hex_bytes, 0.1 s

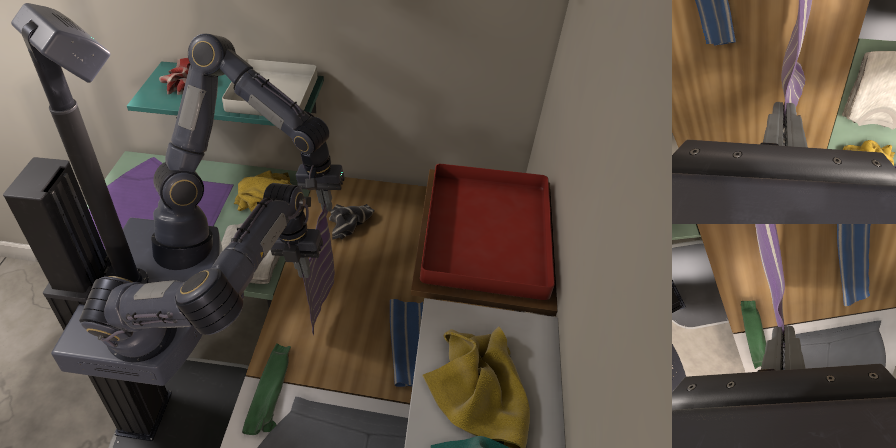R -98 1104 972, 14 99 -3, 97 -14 -22, 2. L -47 1104 1198, 14 99 -3, -97 14 22, 2. Base. Camera 2154, -1 70 72, 100 2 0

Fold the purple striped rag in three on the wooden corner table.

800800800800800800F6D800800800800800800F57800800800
